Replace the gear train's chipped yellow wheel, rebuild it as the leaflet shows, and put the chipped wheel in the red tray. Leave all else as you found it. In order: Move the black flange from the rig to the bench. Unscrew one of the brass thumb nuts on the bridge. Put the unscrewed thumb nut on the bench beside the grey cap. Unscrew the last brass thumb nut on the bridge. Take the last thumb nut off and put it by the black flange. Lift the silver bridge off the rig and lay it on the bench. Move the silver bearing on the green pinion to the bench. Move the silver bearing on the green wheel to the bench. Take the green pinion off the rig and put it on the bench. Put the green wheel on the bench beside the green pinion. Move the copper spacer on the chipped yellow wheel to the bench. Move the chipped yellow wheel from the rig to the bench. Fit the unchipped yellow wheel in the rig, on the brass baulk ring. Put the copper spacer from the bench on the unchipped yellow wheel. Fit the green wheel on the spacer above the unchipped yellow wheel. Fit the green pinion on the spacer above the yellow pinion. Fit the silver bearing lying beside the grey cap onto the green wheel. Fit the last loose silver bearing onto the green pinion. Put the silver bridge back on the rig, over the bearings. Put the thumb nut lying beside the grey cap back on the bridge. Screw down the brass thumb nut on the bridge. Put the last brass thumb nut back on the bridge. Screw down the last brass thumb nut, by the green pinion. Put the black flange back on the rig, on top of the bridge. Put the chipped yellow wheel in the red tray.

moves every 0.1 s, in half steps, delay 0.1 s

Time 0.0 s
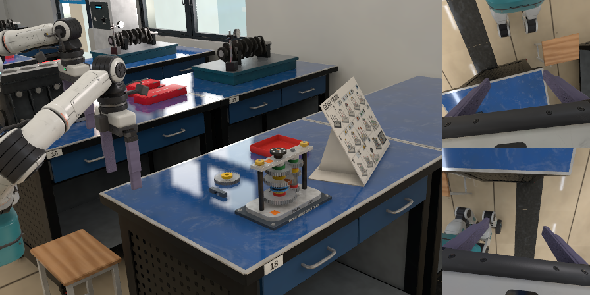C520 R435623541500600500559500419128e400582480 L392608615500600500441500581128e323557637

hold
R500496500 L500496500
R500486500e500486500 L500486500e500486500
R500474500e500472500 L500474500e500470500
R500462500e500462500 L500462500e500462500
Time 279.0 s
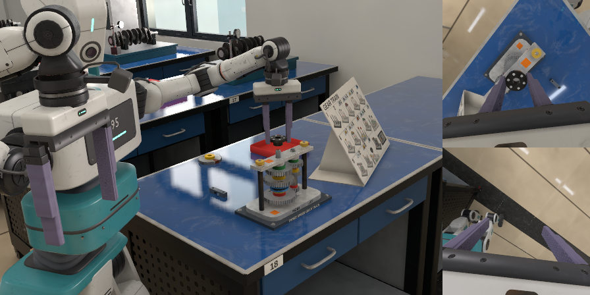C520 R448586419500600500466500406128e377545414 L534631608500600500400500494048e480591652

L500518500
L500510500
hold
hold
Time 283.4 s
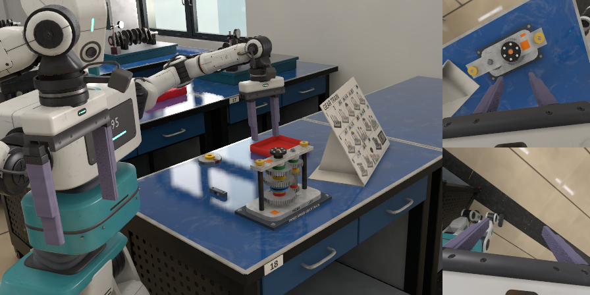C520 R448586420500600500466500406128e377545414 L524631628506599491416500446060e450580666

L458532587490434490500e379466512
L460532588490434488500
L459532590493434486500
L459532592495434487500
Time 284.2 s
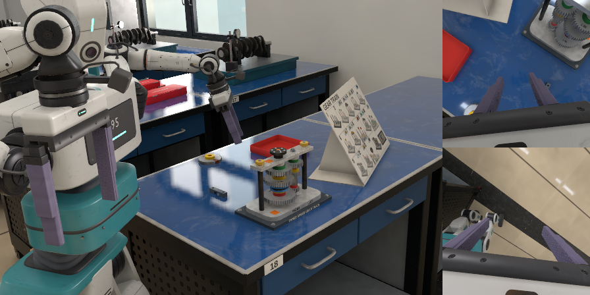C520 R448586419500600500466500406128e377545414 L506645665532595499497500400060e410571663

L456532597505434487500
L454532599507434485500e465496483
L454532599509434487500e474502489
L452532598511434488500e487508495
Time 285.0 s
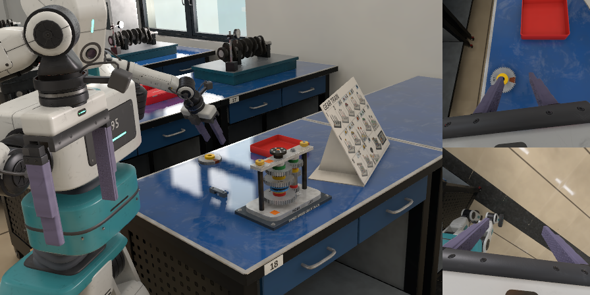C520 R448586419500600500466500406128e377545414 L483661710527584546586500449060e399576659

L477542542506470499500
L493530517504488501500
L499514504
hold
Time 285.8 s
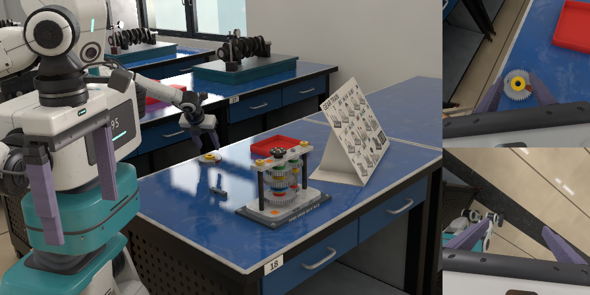C520 R448586419500600500466500406128e377545414 L479670718519582554594501466060e402581661

L502532502
L500526500
L500516500
L500510500
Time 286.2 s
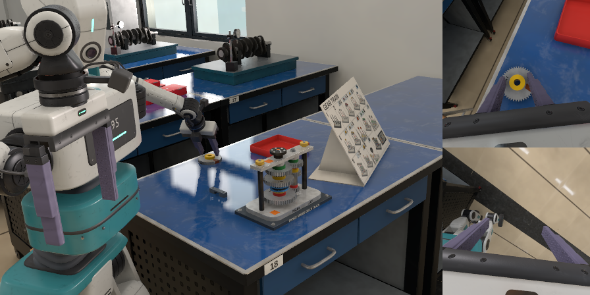C520 R448586420500600500466500406128e377545414 L479676718519582554594501466051e403584662

hold
L500502500
L500500498500500498477
hold
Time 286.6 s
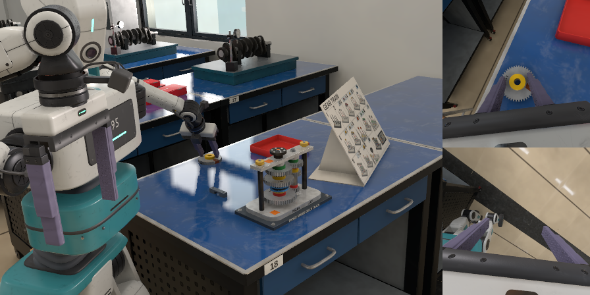C520 R448586419500600500466500406128e377545414 L479677718519582554594501466051e404584662

L500500500
hold
hold
hold
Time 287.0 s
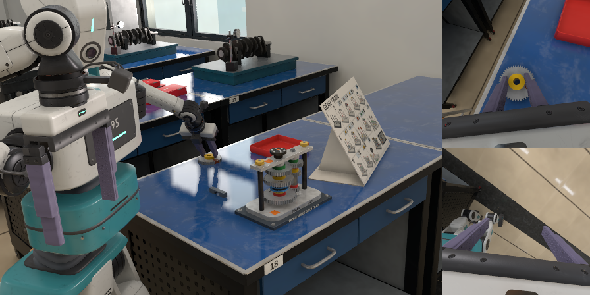C520 R448586419500600500466500406128e377545414 L479677718520582554594500466039e403584662

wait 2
L500488502
L500470502
L504442501500500500500
L508422500
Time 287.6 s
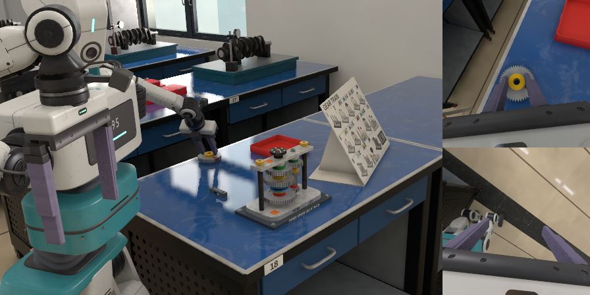C520 R448586420500600500466500406128e377545414 L479671718519582554594500467039e402581662

L534430503502504500500e508484502
L562452508502510498500e532500513
L587476515500514498500
L600490518500514498500
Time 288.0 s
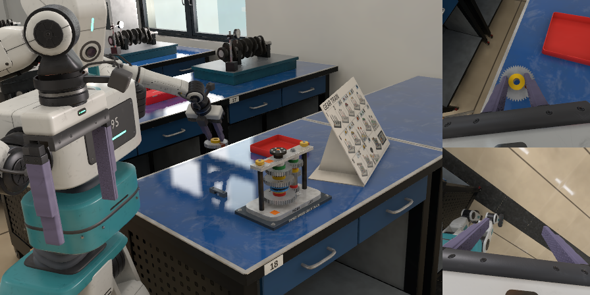C520 R448586420500600500466500406128e377544414 L488661720521582553593500462039e405579662

L607494515502514498500
L607494515502516498500
L605496517502516500500e587524512
L607494517502516500500
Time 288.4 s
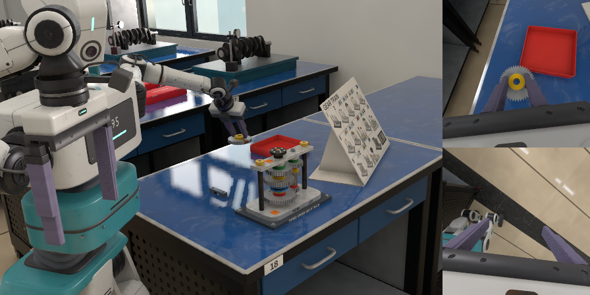C520 R448586420500600500466500406128e377544414 L514661725528583549587501450039e428582668

L607494515500516498500
L605496517502514498500
L597502515502514498500
L585510513502512498500
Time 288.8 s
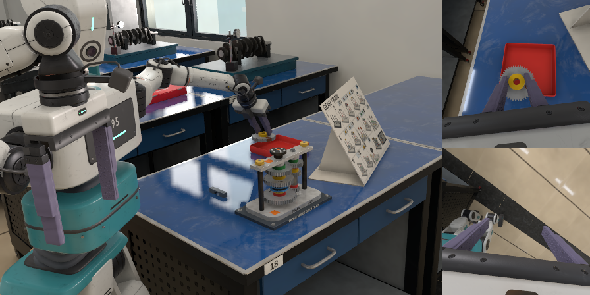C520 R448586420500600500466500406128e377544414 L537662729533583545580500441039e450586666

L553516511502508498500
L524516505
L504508503
L500500500
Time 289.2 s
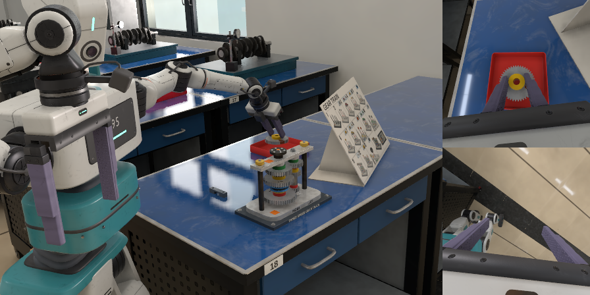C520 R448586420500600500466500406128e377544414 L545666730535582544578500438039e459588664

hold
hold
L498506500
L496518497
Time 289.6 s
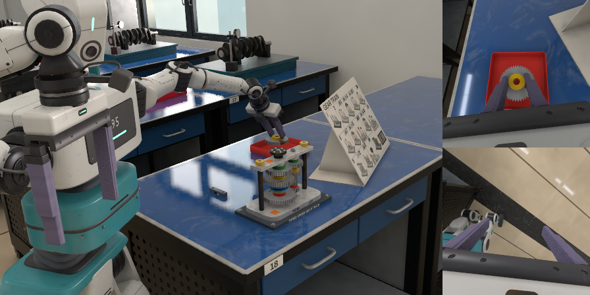C520 R448586420500600500466500406128e377544414 L545667730535582544578500438039e460588664

L496530497
L498536498
L498528498
L500516498
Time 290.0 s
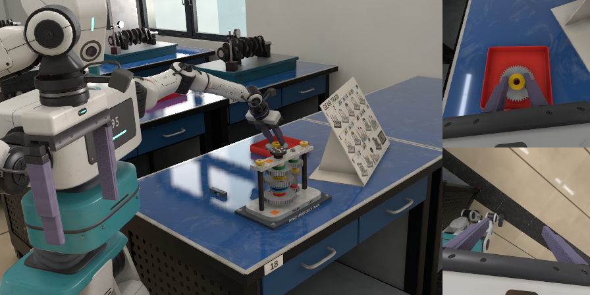C520 R448586420500600500466500406128e377544414 L545674730535582544578500438039e462589663

L498508502
L500506500500500500522
L500502500
hold
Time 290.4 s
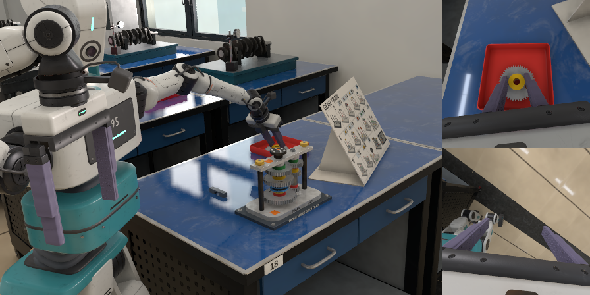C520 R448586419500600500466500406128e377544414 L545676730535582544578500438039e464590662

hold
hold
hold
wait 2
L500486500
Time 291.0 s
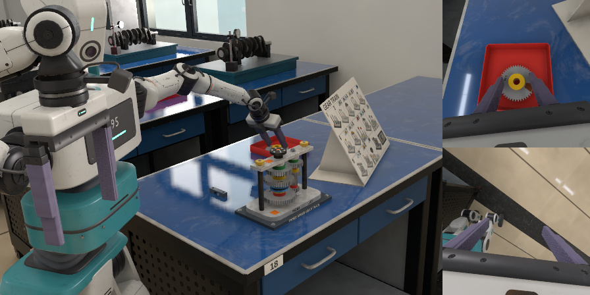C520 R448586419500600500466500406128e377544414 L545676730535582545578500438061e464590662

L500468500
L496444499
L495424493500500500540
L487416483500500500540e441492519
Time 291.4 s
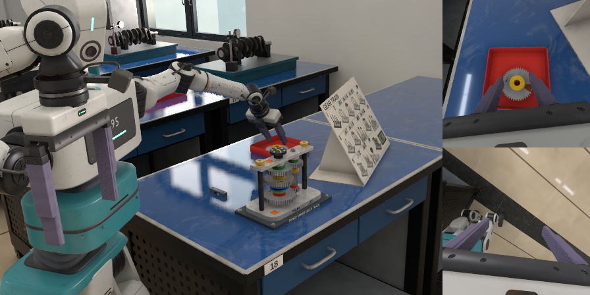C520 R448586420500600500466500406128e377544414 L544667730535582545578500438061e458587664

L477414471500500500540e433496519
L465420460500500500540
L459426451500500500540
L457434449500500500540
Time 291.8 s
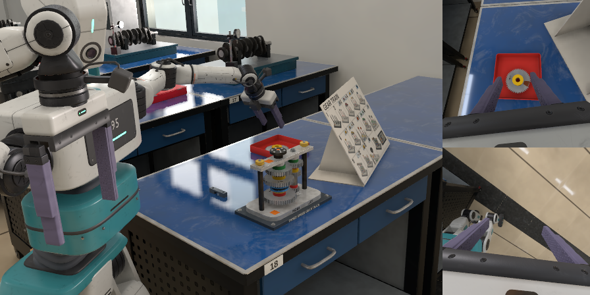C520 R448586420500600500466500406128e377545414 L540651724535582545578500438078e446586667

L461442451500500500528
L473458464
L484474478e484502501
L492490488e494506501
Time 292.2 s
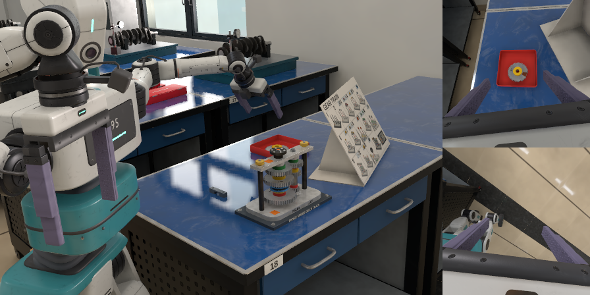C520 R447586419500600500466500406128e377545414 L531637713536581546578500438128e433585668

hold
hold
hold
hold
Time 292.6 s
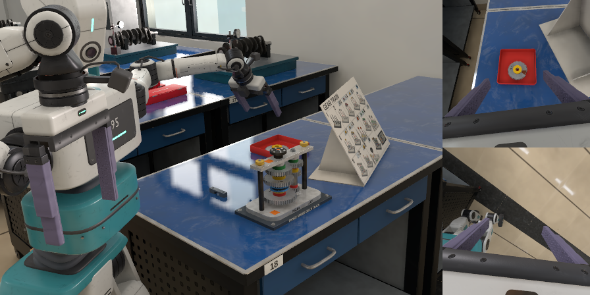C520 R448586419500600500466500406128e377545414 L531636712535582545579500438128e433585668

hold
hold
hold
hold
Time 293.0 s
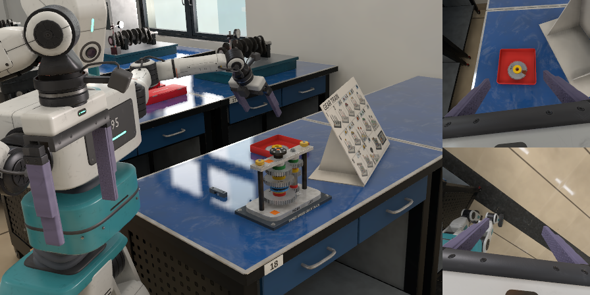C520 R448586419500600500466500406128e377545414 L531636712535582545578500438128e433585668

hold
hold
hold
hold
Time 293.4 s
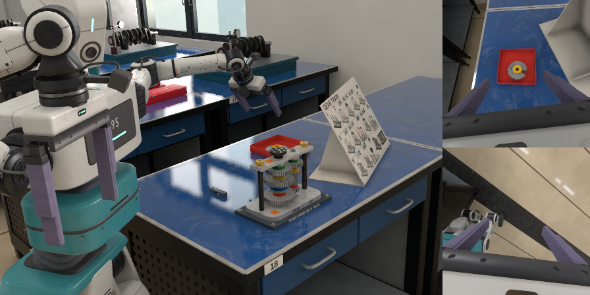C520 R448586419500600500466500406128e377545414 L531636712535582545578500438128e433585668

done
